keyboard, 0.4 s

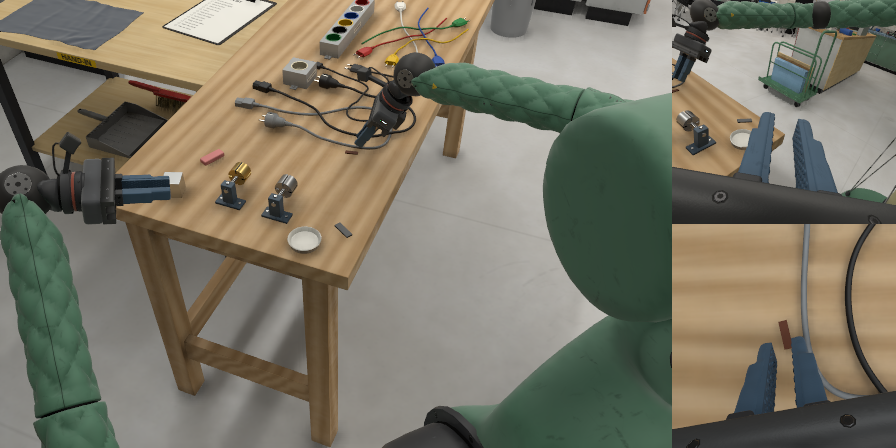R 56 904 1202, -50 86 11, 20 0 98, 15. L -284 706 806, 96 14 22, 23 0 -97, 18. Camera 951, 0 70 71, 100 0 0

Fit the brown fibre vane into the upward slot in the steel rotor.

R> a3 f10 w2 q1
